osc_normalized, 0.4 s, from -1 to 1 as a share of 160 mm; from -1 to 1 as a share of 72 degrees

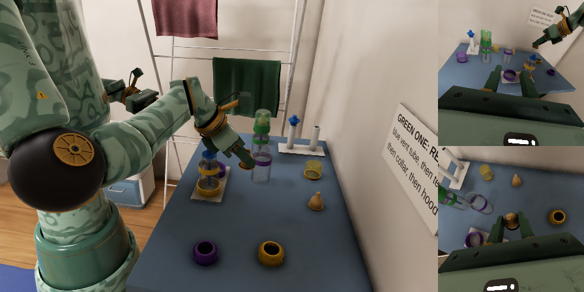R 464 -210 162, 65 3 -76, 4 -100 0, 30. L 306 100 172, 76 -63 -16, -64 -77 0, 40. Base. Camera 258 -738 502, 22 85 -48, 97 -24 2

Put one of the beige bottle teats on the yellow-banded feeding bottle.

[-0.400, 0.350, 0.125, -0.002, -0.003, 0.065, 0.51, 0.000, 0.000, 0.000, 0.000, 0.000, 0.000, 0.28, 0.000, 0.000, 0.000]
